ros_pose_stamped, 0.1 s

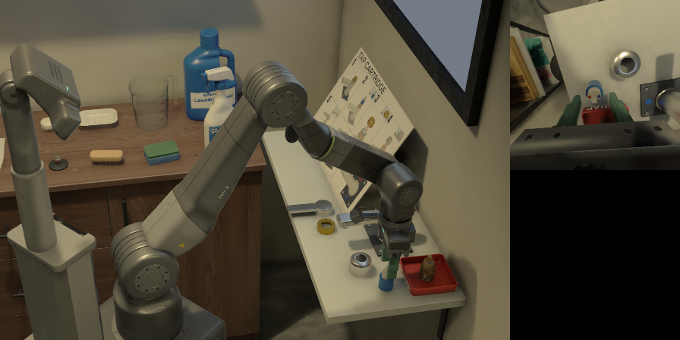R 495 -337 930, 0 0 -100, 74 67 0, 48. Base. Camera -775 -910 2183, 64 49 -59, 61 -79 1
pose: {position: {x: 0.4946, y: -0.3369, z: 0.9300}, orientation: {x: -0.404, y: -0.915, z: 0.000, w: 0.000}}
gripper: {position: 0.0484}
base: {forward: 0.0000, left: 0.0000, turn_left: 0.000}

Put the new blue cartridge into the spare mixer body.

pose: {position: {x: 0.4948, y: -0.3373, z: 0.9130}, orientation: {x: -0.401, y: -0.916, z: 0.000, w: 0.000}}
